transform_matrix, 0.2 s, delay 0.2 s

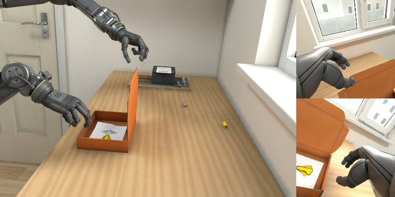R 512 -138 101, 36 16 -92, 89 -37 28, 30, tips 13 18 104, 20 60 105, 5 61 105, -8 34 56, -18 33 50. L 654 70 246, 16 -58 -80, -96 9 -26, 30, tips 12 -18 105, 20 -60 105, 5 -61 105, -8 -34 56, -18 -33 50. Base. Camera 674 -834 443, 3 94 -35, 100 -2 5
right matrix: 0.298 0.885 0.357 0.512 0.915 -0.372 0.158 -0.138 0.272 0.279 -0.921 0.101; gripper: 0.030; thumb: 0.013 0.018 0.104; index: 0.020 0.060 0.105; middle: 0.005 0.061 0.105; ring: -0.008 0.034 0.056; little: -0.018 0.033 0.050
left matrix: -0.223 -0.962 0.155 0.654 -0.807 0.093 -0.583 0.070 0.547 -0.255 -0.797 0.246; gripper: 0.030; thumb: 0.012 -0.018 0.105; index: 0.020 -0.060 0.105; middle: 0.005 -0.061 0.105; ring: -0.008 -0.034 0.056; little: -0.018 -0.033 0.050
base: 0.000 0.000 0.000

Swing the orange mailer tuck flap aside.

right matrix: 0.017 0.973 0.231 0.493 0.944 -0.092 0.318 -0.054 0.330 0.213 -0.920 0.080; middle: 0.005 0.061 0.106; ring: -0.008 0.033 0.055; little: -0.018 0.032 0.050
left matrix: -0.222 -0.962 0.160 0.655 -0.806 0.089 -0.585 0.071 0.549 -0.259 -0.795 0.239
